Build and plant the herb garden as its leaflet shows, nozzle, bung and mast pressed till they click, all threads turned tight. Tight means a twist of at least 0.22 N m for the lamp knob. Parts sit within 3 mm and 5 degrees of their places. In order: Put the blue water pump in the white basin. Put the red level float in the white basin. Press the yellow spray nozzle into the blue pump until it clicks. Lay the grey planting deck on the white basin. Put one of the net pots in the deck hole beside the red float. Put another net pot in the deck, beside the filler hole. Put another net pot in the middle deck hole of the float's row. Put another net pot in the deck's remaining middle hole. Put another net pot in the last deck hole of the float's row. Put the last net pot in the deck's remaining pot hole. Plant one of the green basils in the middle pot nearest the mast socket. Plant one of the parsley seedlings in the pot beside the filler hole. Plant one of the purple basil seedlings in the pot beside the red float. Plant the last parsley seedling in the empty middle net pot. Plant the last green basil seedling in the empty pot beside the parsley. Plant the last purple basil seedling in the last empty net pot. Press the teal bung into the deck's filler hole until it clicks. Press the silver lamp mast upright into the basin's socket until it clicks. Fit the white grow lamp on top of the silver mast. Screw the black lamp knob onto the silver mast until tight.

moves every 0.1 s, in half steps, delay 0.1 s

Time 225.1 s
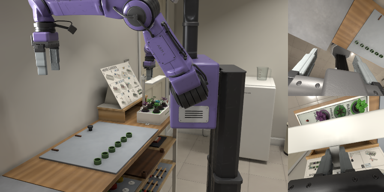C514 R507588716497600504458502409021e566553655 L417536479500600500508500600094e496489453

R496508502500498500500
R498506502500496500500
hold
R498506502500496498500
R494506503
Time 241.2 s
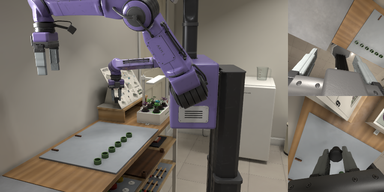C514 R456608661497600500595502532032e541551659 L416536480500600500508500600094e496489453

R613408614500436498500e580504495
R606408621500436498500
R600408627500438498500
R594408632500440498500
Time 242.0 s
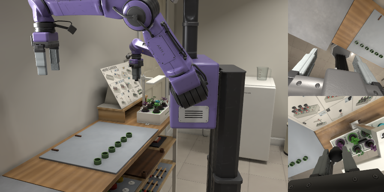C514 R486581697499600498558502582032e556552658 L416536480500600500508500600094e496489453

R554460624502468500500
R539492595502478498500
R523508558502486498500
hold
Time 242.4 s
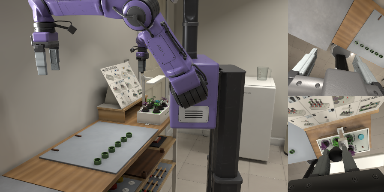C514 R496574718499600498541502591032e546548659 L416536480500600500508500600094e496489453

R505504512
hold
hold
hold
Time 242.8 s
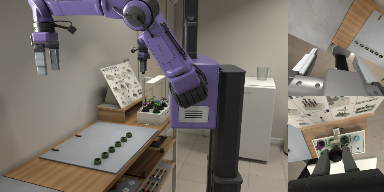C514 R497574721499600499539501592032e546548659 L416536480500600500508500600094e496489453

hold
R500504500
R500506498
R500510498
R500512498
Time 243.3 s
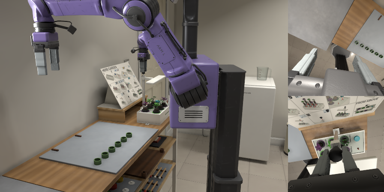C514 R497575721499600499539502592032e546548659 L416537480500600500508500600094e496489453

R500514500500498498500
R500514500
R500514500
R500512500
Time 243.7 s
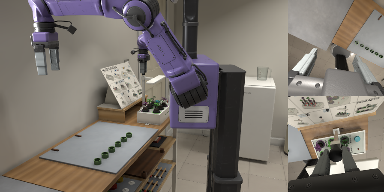C514 R497577721500600498539502592032e546549659 L416537480500600500508500600094e496489453

R500512500
R502512500
R500500500
hold
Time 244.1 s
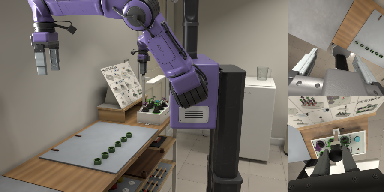C514 R497578720500600499538501592032e546549659 L416537479500600500508500600094e496489453

hold
R502500500
hold
hold
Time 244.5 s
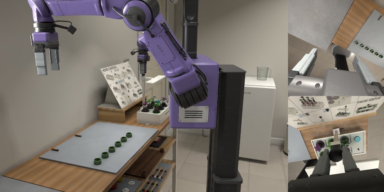C514 R497578721500600499538501592032e547549659 L416537480500600500508500600094e496489453

R502500500500508500500
R502502500500544500500
R502502500500586500500
R502502500500622500500
R502502502500638500500
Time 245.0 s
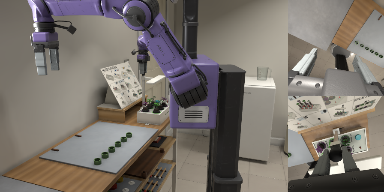C514 R497578721500600499559501581032e547549659 L416537479500600500508500600094e496489453

R500502502500646500500
R500502502500648500500
R502502500500648500500
R502504502500648500500
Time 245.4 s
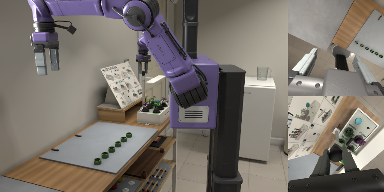C514 R497578721499600499598501519032e547549659 L416537479500600500508500600094e496489453

R502504502500648500500
R500502502500650500500
R502502502500650500500
R502504502500650500500
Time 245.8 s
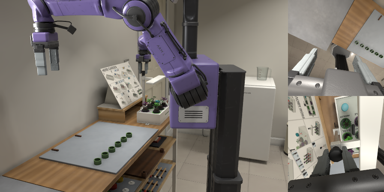C514 R497578721498600500589502454032e548549659 L416537479500600500508500600094e496489453

R502502502500648500500
R502502502500648500500
R502502502500648500500
R502504502500650500500
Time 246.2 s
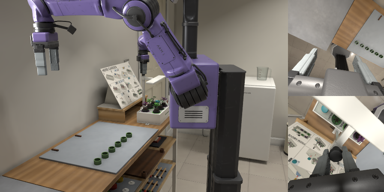C514 R497578721499600501522501402032e549549659 L416537479500600500508500600094e496489453

R502504502500650500500
R502502502500650500500
R502502502500648500500
R502502502500648500500
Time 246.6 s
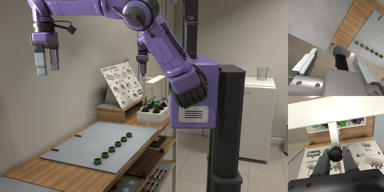C514 R497578721500600501456501410032e548549659 L416537479500600500508500600094e496489453

R502502502500648500500
R502504502500650500500
R502502502500650500500
R502502502500650500500
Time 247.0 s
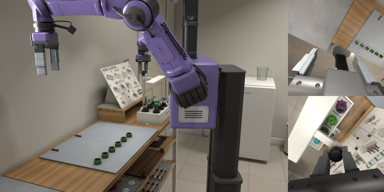C514 R497578721501600501403501476032e548549659 L416537479500600500508500600094e496489453

R502502502500648500500
R502504500500648500500
R502504500500648500500
R502502500500642500500
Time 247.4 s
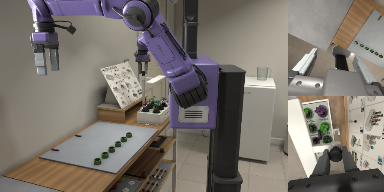C514 R497578721501600500413501550032e547548659 L416537479500600500508500600094e496489453

R502502502500606500500
R502502502500564500500
hold
R502502500500510500500
